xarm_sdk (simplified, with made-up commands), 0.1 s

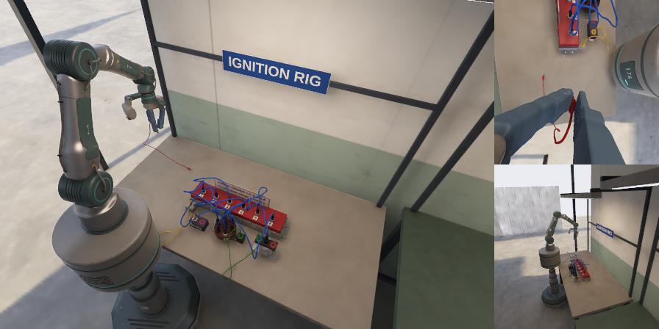R 460 -93 378, -24 -8 -97, -75 65 13, 8. Base. Camera -520 -579 1179, 70 4 -71, 7 -100 2
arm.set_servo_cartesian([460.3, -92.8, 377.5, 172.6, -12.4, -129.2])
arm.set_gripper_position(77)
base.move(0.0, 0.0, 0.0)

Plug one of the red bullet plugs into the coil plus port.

arm.set_servo_cartesian([443.5, -92.0, 432.9, 172.7, -4.0, -128.8])
arm.set_gripper_position(4)
base.move(0.1, 0.0, 0.0)
